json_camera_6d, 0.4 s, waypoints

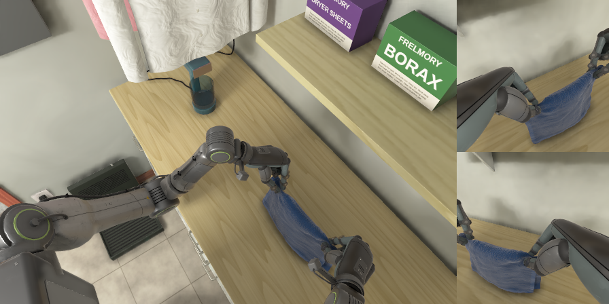R 270 241 855, -17 3 98, 80 -57 16, 0, tips 21 41 148, 20 60 149, 8 54 75, -12 51 67, -26 50 61. L 153 100 951, 31 73 61, -89 44 -7, 0, tips 19 -42 149, 20 -60 149, 7 -54 74, -12 -51 67, -26 -50 61. Camera 1048, -5 -54 -84
{"right": {"position": [0.270, 0.241, 0.855], "rotation": [-0.570, -0.819, -0.071, 0.803, -0.573, 0.161], "gripper": 0.000, "thumb": [0.021, 0.041, 0.148], "index": [0.020, 0.060, 0.149], "middle": [0.008, 0.054, 0.075], "ring": [-0.012, 0.051, 0.067], "little": [-0.026, 0.050, 0.061]}, "left": {"position": [0.153, 0.100, 0.951], "rotation": [0.322, 0.524, -0.788, -0.895, 0.441, -0.073], "gripper": 0.000, "thumb": [0.019, -0.042, 0.149], "index": [0.020, -0.060, 0.149], "middle": [0.007, -0.054, 0.074], "ring": [-0.012, -0.051, 0.067], "little": [-0.026, -0.050, 0.061]}}

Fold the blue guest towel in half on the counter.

{"right": {"position": [0.322, 0.247, 0.927], "rotation": [-0.544, -0.838, -0.040, 0.816, -0.539, 0.208], "gripper": 0.000, "thumb": [0.021, 0.073, 0.135], "index": [0.026, 0.030, 0.134], "middle": [0.008, 0.053, 0.075], "ring": [-0.013, 0.051, 0.066], "little": [-0.026, 0.050, 0.061]}, "left": {"position": [0.205, 0.107, 1.023], "rotation": [0.425, 0.515, -0.745, -0.865, 0.472, -0.168], "gripper": 0.000, "thumb": [0.021, -0.075, 0.135], "index": [0.026, -0.032, 0.135], "middle": [0.007, -0.053, 0.074], "ring": [-0.012, -0.051, 0.067], "little": [-0.025, -0.049, 0.061]}}
